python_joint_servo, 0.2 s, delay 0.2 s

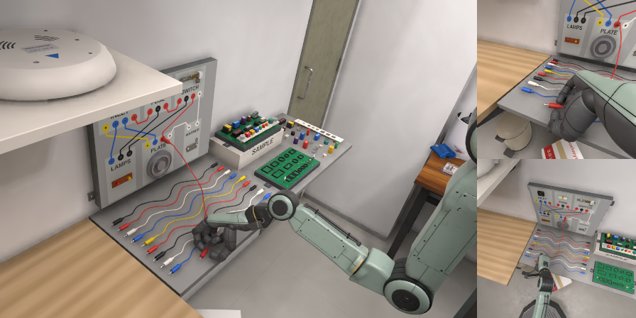R joints -42 -5 109 24 -62 9, 360 412 -1, -27 41 -87, 78 62 5, 8, tips 23 37 129, 23 76 130, 8 52 90, -14 48 79. Torso joints 732. Base. Camera -302 610 790, 78 -29 -55, -26 -96 13
arm.servo_j([-0.727, -0.082, 1.897, 0.418, -1.075, 0.158])
arm.gripper.move(0.008)
arm.move_thumb(0.023, 0.037, 0.129)
arm.move_index(0.023, 0.076, 0.130)
arm.move_middle(0.008, 0.052, 0.090)
arm.move_ring(-0.014, 0.048, 0.079)
torso.move(0.732)
base.move(0.000, 0.000, 0.000)

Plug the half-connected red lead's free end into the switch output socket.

arm.servo_j([-0.727, -0.073, 1.899, 0.408, -1.128, 0.181])
arm.move_thumb(0.022, 0.037, 0.129)
arm.move_middle(0.008, 0.053, 0.090)
